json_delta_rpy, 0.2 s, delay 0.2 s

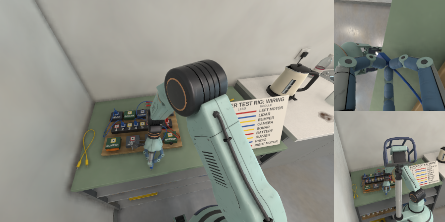R 315 223 888, -50 17 -85, 81 -27 -53, 7, tips 0 -16 131, 9 3 132, -9 4 132. Base. Camera 49 196 1554, 67 -12 -73, -18 -98 0

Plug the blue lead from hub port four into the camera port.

{"arm": {"position": {"x": 0.0, "y": -0.4, "z": 0.3}, "grip": 0.00, "index": {"index_x": -1.1, "index_y": -0.3, "index_z": -0.4}}}
